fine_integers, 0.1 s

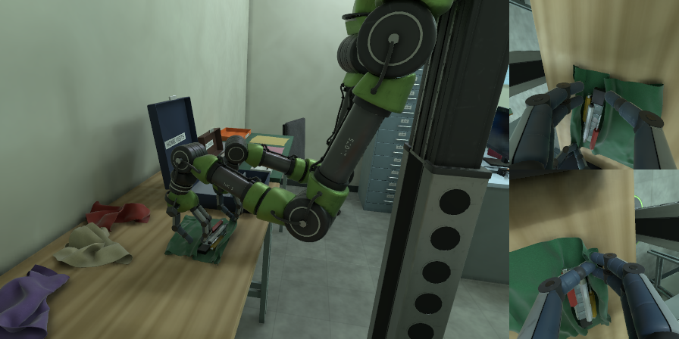R 441 -110 866, -29 4 -96, -94 14 30, 0, tips 0 -7 144, 12 4 146, -12 2 146. L 502 86 886, -36 1 -93, 93 -7 -36, 30, tips 0 24 146, 12 -23 147, -12 -23 147. Base. Camera 219 847 1356, 15 -94 -31, -98 -18 5
44077,-11013,86594,19075,-22182,-3340,0,0,-687,14418,1151,367,14578,-1151,230,14574,50194,8579,88565,-20879,-19523,3826,2998,0,2425,14567,1151,-2290,14697,-1152,-2275,14691,0,0,0

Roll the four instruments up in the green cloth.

42752,-11096,85959,19621,-22831,-2153,50,0,2145,12640,1151,-1814,13295,-1151,-2014,13254,50333,8649,89258,-21226,-20417,3086,2948,0,2451,14591,1151,-2251,14700,-1152,-2294,14646,-6,-8,-1
